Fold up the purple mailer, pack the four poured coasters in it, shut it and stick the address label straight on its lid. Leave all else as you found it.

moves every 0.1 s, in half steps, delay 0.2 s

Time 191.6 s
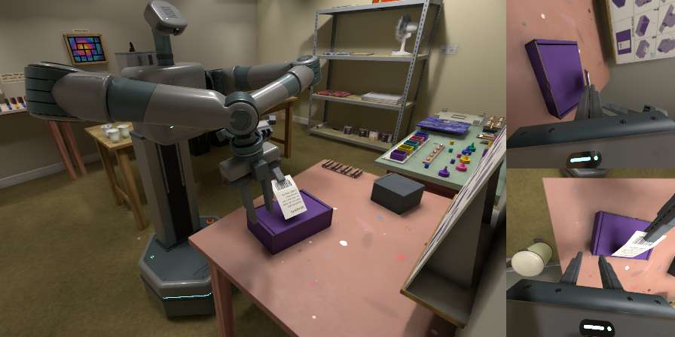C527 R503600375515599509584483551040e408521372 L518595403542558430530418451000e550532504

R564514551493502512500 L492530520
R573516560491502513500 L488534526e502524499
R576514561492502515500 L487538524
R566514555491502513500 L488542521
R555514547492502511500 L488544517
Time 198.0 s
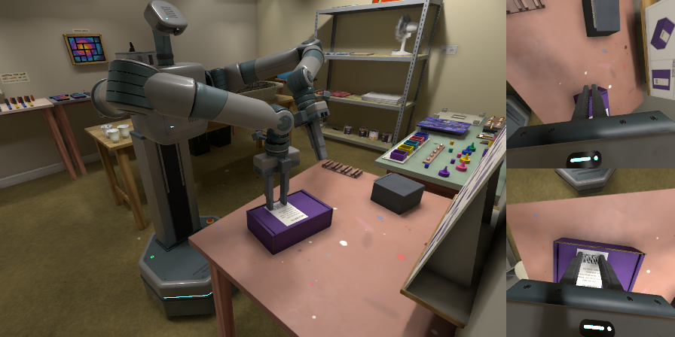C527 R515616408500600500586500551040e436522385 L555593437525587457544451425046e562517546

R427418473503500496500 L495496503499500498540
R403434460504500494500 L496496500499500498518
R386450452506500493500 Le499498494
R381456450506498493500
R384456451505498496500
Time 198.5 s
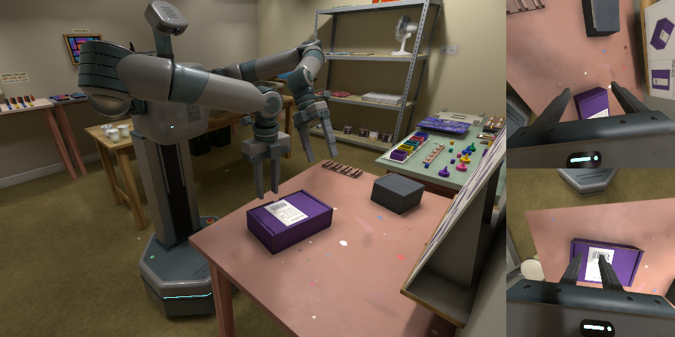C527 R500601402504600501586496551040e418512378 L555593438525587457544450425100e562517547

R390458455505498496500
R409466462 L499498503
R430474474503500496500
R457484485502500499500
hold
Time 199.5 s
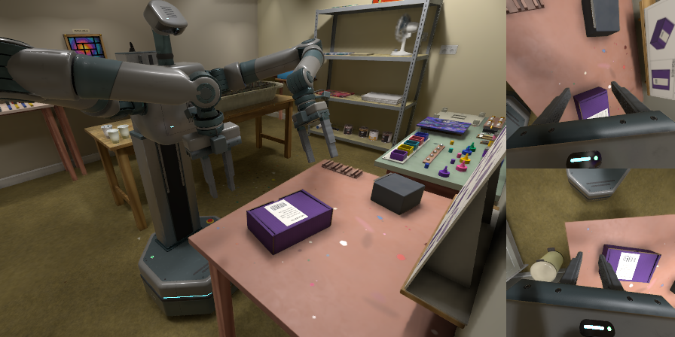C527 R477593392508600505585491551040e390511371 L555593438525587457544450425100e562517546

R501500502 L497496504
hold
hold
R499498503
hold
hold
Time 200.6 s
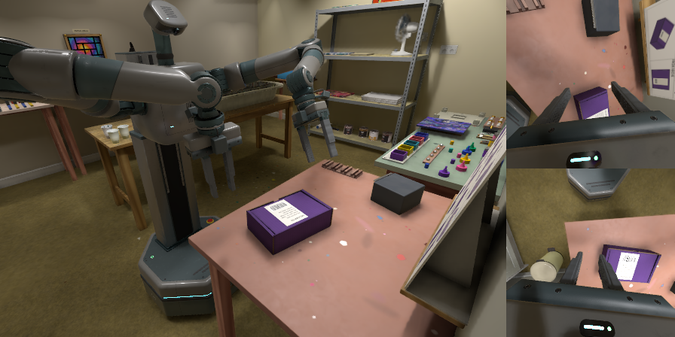C527 R477593392507600505585491551040e390511371 L555593438525587457544450425100e562517547

done
